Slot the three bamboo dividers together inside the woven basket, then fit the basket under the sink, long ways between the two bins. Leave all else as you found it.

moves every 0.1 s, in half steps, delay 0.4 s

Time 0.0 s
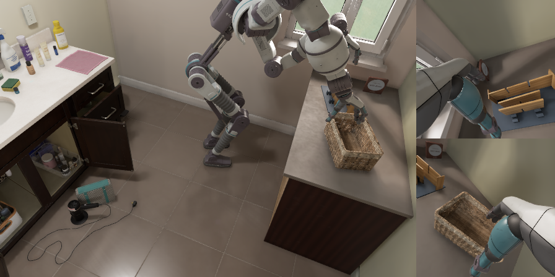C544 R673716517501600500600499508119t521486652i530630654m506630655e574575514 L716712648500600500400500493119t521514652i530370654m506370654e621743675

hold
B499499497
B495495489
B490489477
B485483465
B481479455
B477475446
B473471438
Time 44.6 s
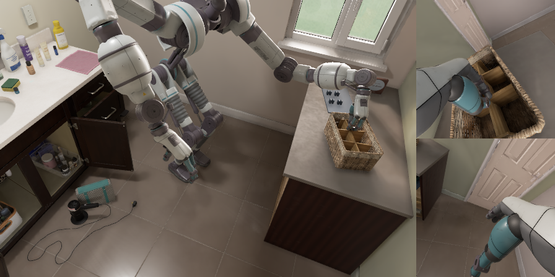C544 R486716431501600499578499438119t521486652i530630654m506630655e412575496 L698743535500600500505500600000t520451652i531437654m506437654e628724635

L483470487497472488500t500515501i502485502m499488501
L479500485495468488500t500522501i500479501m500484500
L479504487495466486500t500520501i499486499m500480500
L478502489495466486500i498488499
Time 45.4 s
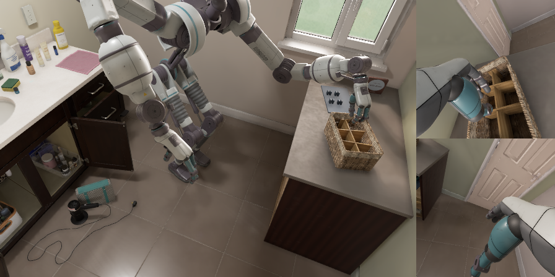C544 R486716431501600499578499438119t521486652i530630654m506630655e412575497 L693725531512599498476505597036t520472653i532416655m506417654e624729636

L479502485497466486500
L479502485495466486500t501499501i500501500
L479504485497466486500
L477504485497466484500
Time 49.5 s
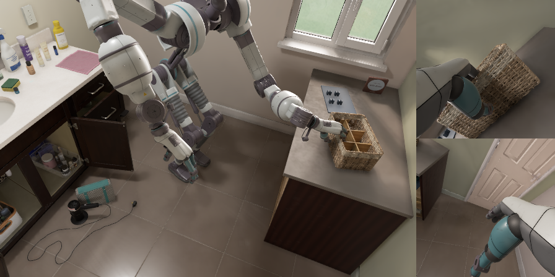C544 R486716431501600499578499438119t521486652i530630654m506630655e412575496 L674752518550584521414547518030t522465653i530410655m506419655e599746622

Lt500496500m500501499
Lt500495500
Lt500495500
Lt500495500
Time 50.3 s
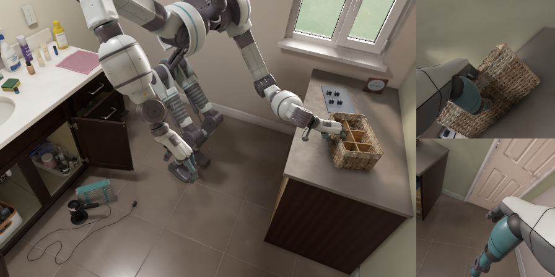C544 R486716431501600499578499438119t521486652i530630654m506630655e412575496 L674752518550584521414547518016t522454654i530411655m506425655e599746622

Lt503475490i499518496m500510496
Li500513497
Li500508498
Lt503476490i500505499m501509496
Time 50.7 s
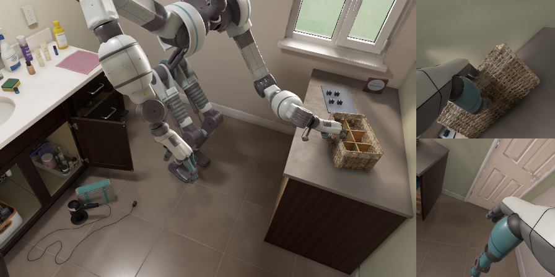C544 R486716431501600499578499438119t521486652i530630654m506630655e412575496 L674753518550584521413547518011t522452652i530416654m506426654e599746622

Li500504500
R502500500
R510500504 L500498500502502494500
R524500511 L500490500500502490500
R547502520 L498474500501502486500
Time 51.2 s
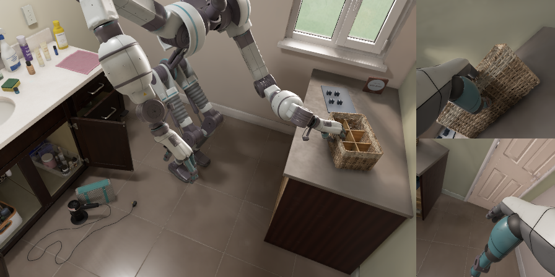C544 R486716431501600499578499438119t521486652i530630654m506630655e412575496 L674752518548585521413546517007t522451652i530421652m506427654e599745621

R567500529 L496454500501502482500e516492507
R580500538 L496428502499502484500e522486503
R590500542 L492412510498502490500m500513493e522488505
R594500544 L472422537500508494500t508475490i500503499m500517491e514502539
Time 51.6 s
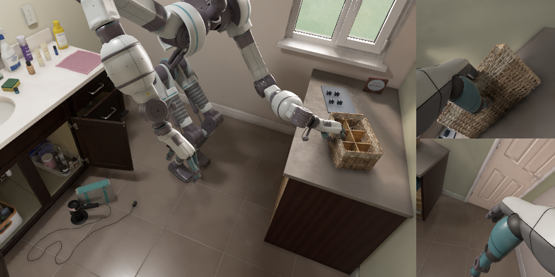C544 R492716434501600499578499438119t521486652i530630654m506630655e412576495 L674751519551583521414548518008t522452653i530421653m506427655e599746622

R594500544 L451450568500514494500e504518580
R594498546 L438478589500518494500e495528614
R596498547 L434486593498520494500t510475491i499502500e492526624
R596500545e546530454 L434492593498522496500e490520628
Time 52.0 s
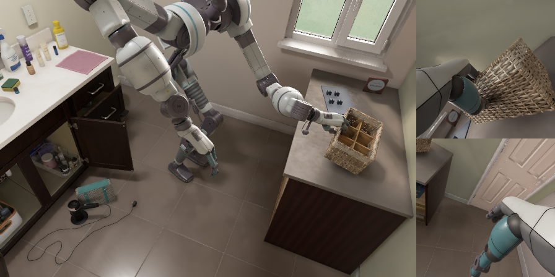C544 R510716442500600500578500438119t521486652i530630654m506630655e417579489 L672736521556581519417552521010t516452652i530423652m506421657e603744625

R594502542e556526455 L434494591500522496500e488512628
R594500542e562526455 L440494585500518496500e490506622
R594500544e568524457 L446494578498516496500e489498610
R594500544500498500500e580518462 L455494564498514496500e490494594
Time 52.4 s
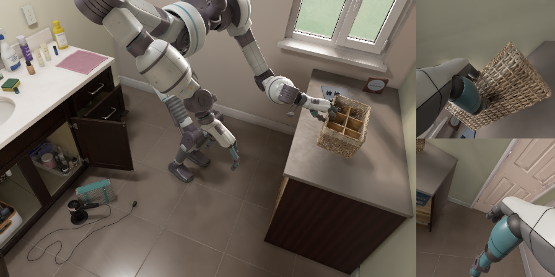C544 R531716452500600499578500438119t521486652i530630654m506630655e425585480 L658733540559580510422553533010t519452653i530421653m506424656e602749649

R596500543e592510468 L464496550498510496500e493492574
R596500543e599504475 L476496533498506496500
R594500542e603496483 L487496519498504496500t509475490i500504499
R586500540e597494490 L494496508
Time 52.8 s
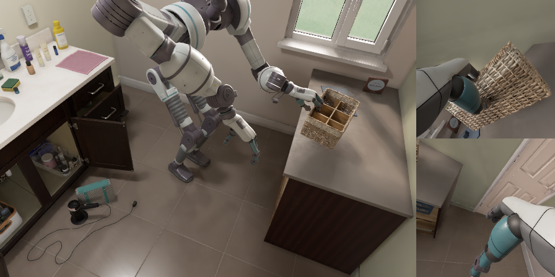C544 R549716460500600500578500438119t521486652i530630654m506630655e437588473 L648733554560580503426553542010t519452653i530421653m506424656e600749667

R574500535e577510490
R553500526e543522486 L496496502498500496500
R531498513e519522487
R512498505e502514492 L496492500496500494500
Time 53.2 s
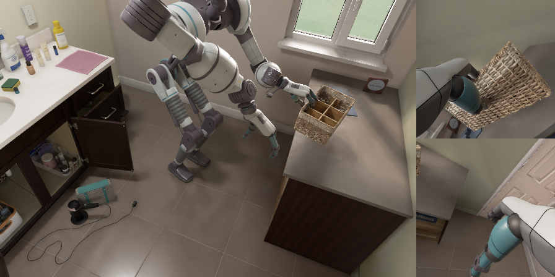C544 R569716469499600499579500438119t521486652i530630654m506630655e459588468 L644733560560580501428553545010t519452653i530421653m506424656e599748678

R502500502502500498500 L498494500496500492500t510475490i500503500m501516491
hold
L500494500496500494500
L498494500
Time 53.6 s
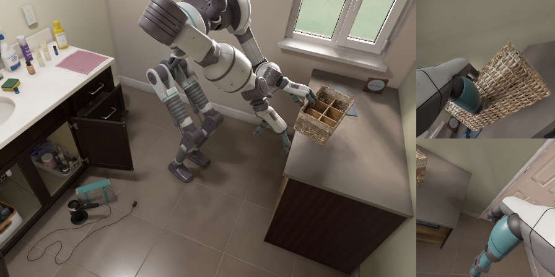C544 R580716474499600500578500438119t521486652i530630654m506630655e471591465 L644733560560580501428553545010t519452653i530421652m506424656e599748679

hold
hold
R496498500
L498492502
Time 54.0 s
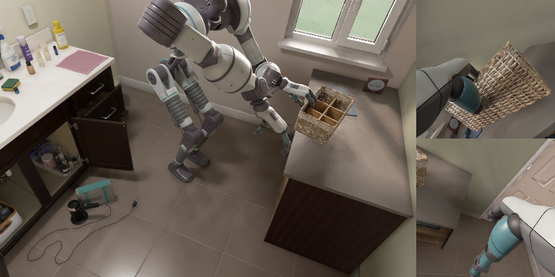C544 R580716474500600500578500438119t521486652i530630654m506630655e471591465 L644733560560580500429554545010t520452653i530420653m506424656e599748679

hold
R498498500
hold
hold
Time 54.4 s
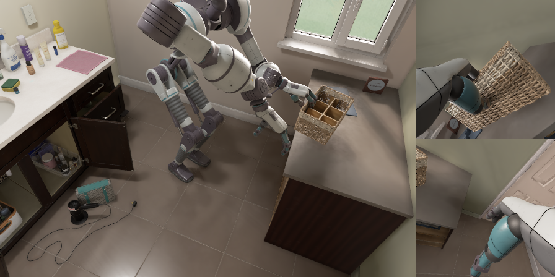C544 R579716474500600500578500438119t521486652i530630654m506630655e470591465 L644733560560580500429554545010t521452653i530420653m506424656e599748679

B500500499
B500500495
Lt510475490m500517491 B500500489
B500500482
B500500476
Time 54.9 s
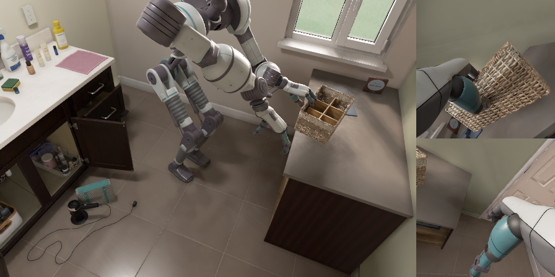C544 R579716473500600500578500438119t521486652i530630654m506630655e470591465 L644733560560580500429554545010t521452653i530420653m506424656e599748679

B500500471
B500500466
L498496500498500494500 B500500460
B500500454
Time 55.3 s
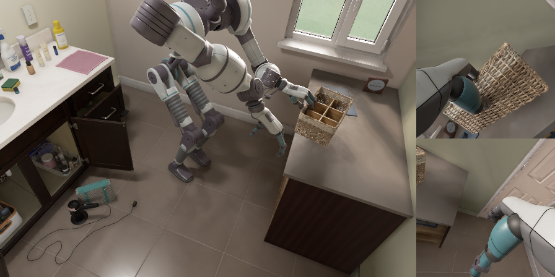C544 R572716469500600500575500434119t521486652i530630654m506630655e462591466 L640733553560580497431554548009t522453653i530420653m506426655e601748674

B500500449
B500500444
B500500440
B500500436
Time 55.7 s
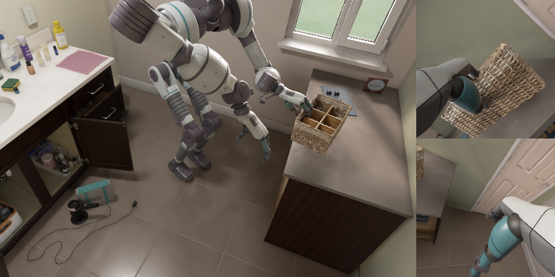C544 R553716461500600500567500426119t521486652i530630654m506630655e444591470 L631733536560580490437554556009t522453653i530420653m506427655e606748660

B500500432
B500500428
B500500425
Lt507474489i500503499m501514491 B500500422
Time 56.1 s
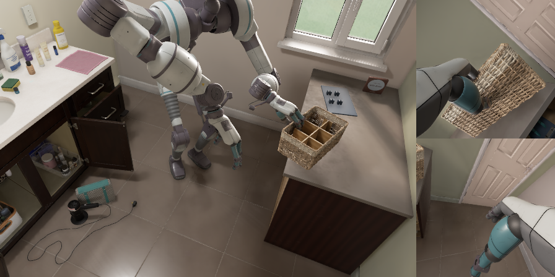C544 R523716452500600500553500415119t521486652i530630654m506630655e417591480 L613733512557580480448554566009t522453653i530420653m506427655e610748639

B500500419
B500500417
B500500415
B500500414
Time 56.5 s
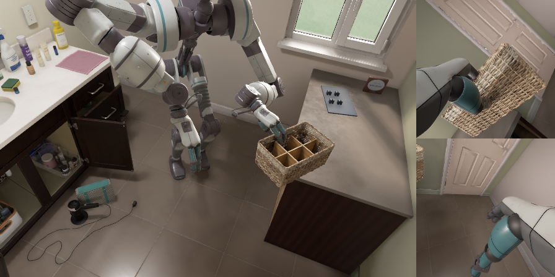C544 R484716448500600500533500406119t521486652i530630654m506630655e387591499 L585733487551580468464554576009t522453653i530420653m506427655e610748611

L498492504494502496500 B500500413
B500500413
L500494502496500496500 B500500413
B500500413
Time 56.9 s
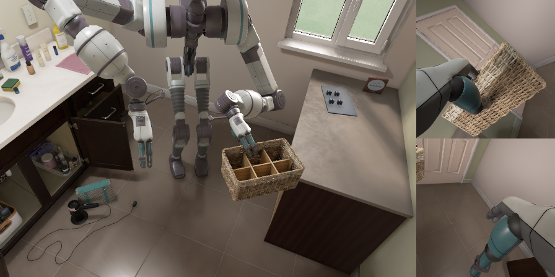C544 R446716453501600500512500401119t521486652i530630654m506630655e365591520 L552733469543580458481554582009t523452653i530420653m506426655e606748589

L500494502 B500500413
B500500414
B500500416
Lt506475490i500503500m500516490 B500500418
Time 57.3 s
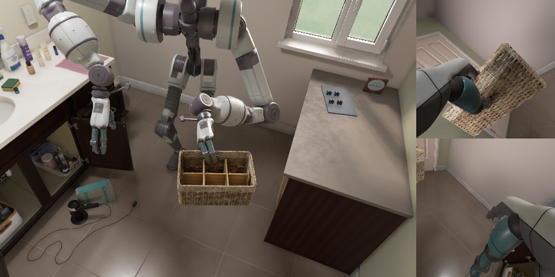C544 R398716473501600500483500401119t521486652i530630654m506630655e338591565 L505733457530579447507554584009t522452653i530420653m506426655e588748553

B500500421
L500494502496500500500 B500500423
B500500426
B500500429
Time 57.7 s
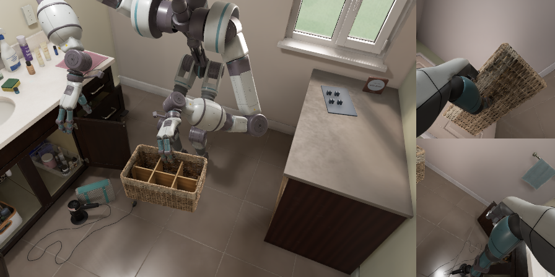C544 R366716496501600500462500408119t521486652i530630654m506630655e330591594 L467733458518579442525554581009t522452653i530420653m506426655e572748535

B500500434
L502494502 B500500438
B500500442
B500500447
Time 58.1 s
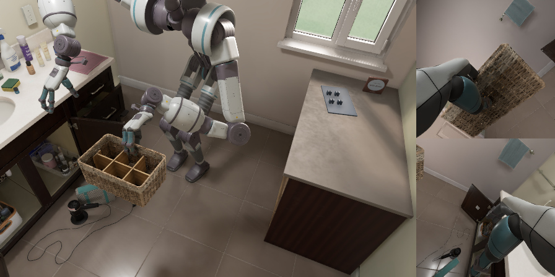C544 R338716531501600500440500420119t521486652i530630654m506630655e327591640 L426733468503580440544553572010t522452653i530419653m505426654e543748515

B500500452
L502494502496500502500 B500500457
B500500462
B500500468
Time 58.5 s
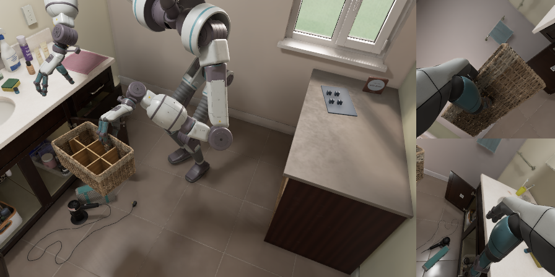C544 R324716558501600500427500432119t521486652i530630654m506630655e332591668 L400733481493580440556553563010t522452653i530419653m505426654e523748507

B500500473
B500500479
L500494500496500506500 B500500485
L500494500496500508500 B500500492
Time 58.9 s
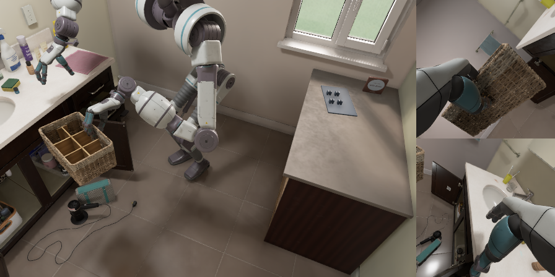C544 R317716577501600500419500441119t521486652i530630654m506630655e338591685 L384733493486580442564552557010t522452653i530419653m505426654e509748504

hold
hold
hold
hold
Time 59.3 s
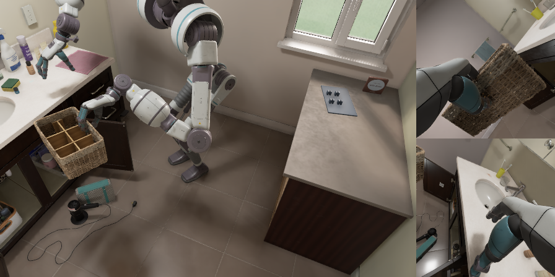C544 R315716586500600500417500445119t521486652i530630654m506630655e341591692 L377733498482580442565553554010t522452653i530419653m505426654e504748503

hold
hold
B500501499
B500504498
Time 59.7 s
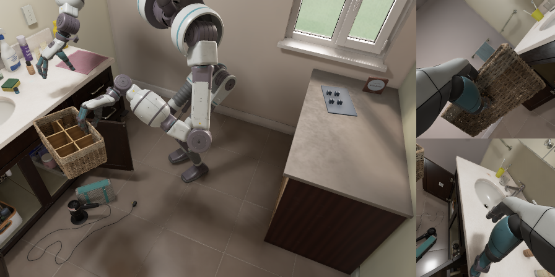C544 R315716585500600500417500445119t521486652i530630654m506630655e341591692 L377733497482580442565554554010t522452653i530419653m505426654e504748503

B501506496
B501508495
B501510494
B501512492
B501514491
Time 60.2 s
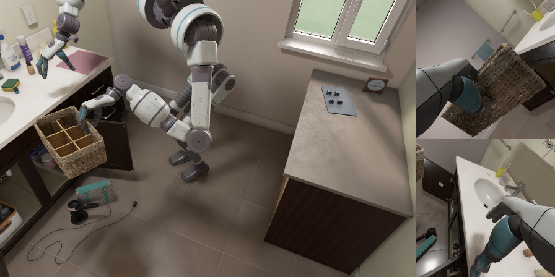C544 R315716586500600500417500445119t521486652i530630654m506630655e342591692 L377733497482580442565554553010t522452653i530419653m505426654e504748503

B502517489
B502519488
B502520487
B502522486
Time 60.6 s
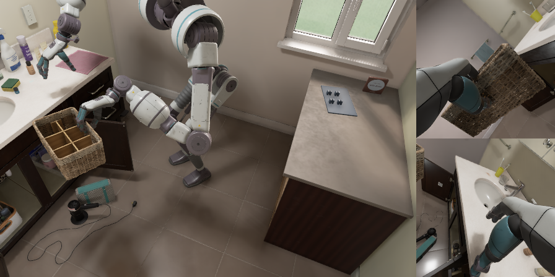C544 R316716585500600500416500446119t521486652i530630654m506630655e345591691 L377733496481580443566554552010t522452653i530419653m505426654e504748499

B503524485
B503526483
B503528482
B503529481
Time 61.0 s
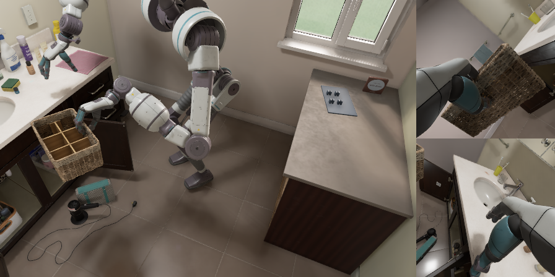C544 R319716584500600500414500450119t521486652i530630654m506630655e352591688 L376733492478580444568554550010t522452653i530419653m505426654e502748489

B503530480
B503532479
B504534479
B504535478
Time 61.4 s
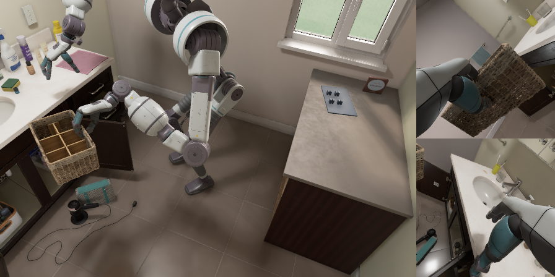C544 R322716583500600500411500454119t521486652i530630654m506630655e359591686 L375733489476580445570554547010t522452653i530419653m505426654e501748481

B504536477
Lt506475490i500505500 B504537476
B504538476
B504538475
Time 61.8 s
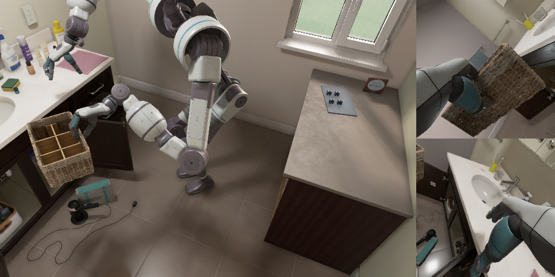C544 R326716580500600500408500460119t521486652i530630654m506630655e372591680 L372733483472580446573554542010t522452653i530419653m505426654e498748465

B505539475
B505540474
B505541474
B504541473
